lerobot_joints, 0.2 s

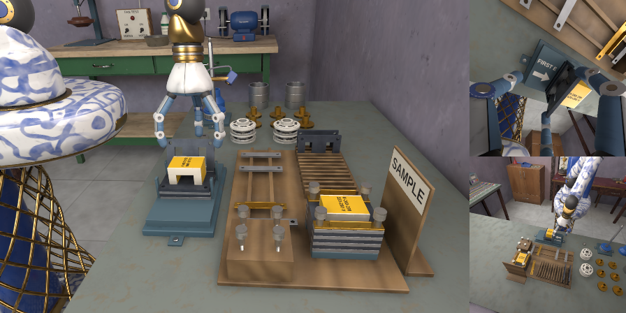R joints -38 33 -38 131 25 25 73, 399 -11 98, 0 -16 -99, -1 -99 16, 99, tips 0 -53 147, 53 26 147, -54 26 147. Torso joints 577. Base. Camera 541 -579 355, -9 88 -47, 100 8 -3
{"j1.pos": -38.4, "j2.pos": 32.9, "j3.pos": -37.9, "j4.pos": 130.9, "j5.pos": 24.9, "j6.pos": 25.0, "j7.pos": 72.5, "grip.pos": 69, "thumb_x.pos": 0.0, "thumb_y.pos": -52.9, "thumb_z.pos": 147.0, "index_x.pos": 53.1, "index_y.pos": 26.0, "index_z.pos": 147.1, "middle_x.pos": -54.1, "middle_y.pos": 26.4, "middle_z.pos": 147.0, "t1.pos": 576.6, "forward.pos": 0.0, "left.pos": 0.0, "turn_left.pos": 0.0}

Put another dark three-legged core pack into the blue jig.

{"j1.pos": -38.9, "j2.pos": 33.1, "j3.pos": -37.8, "j4.pos": 130.9, "j5.pos": 25.0, "j6.pos": 25.0, "j7.pos": 73.0, "grip.pos": 59, "thumb_x.pos": 0.0, "thumb_y.pos": -52.7, "thumb_z.pos": 147.0, "index_x.pos": 41.0, "index_y.pos": 24.0, "index_z.pos": 147.3, "middle_x.pos": -41.6, "middle_y.pos": 24.4, "middle_z.pos": 147.2, "t1.pos": 576.6, "forward.pos": -0.1, "left.pos": -0.1, "turn_left.pos": 0.0}
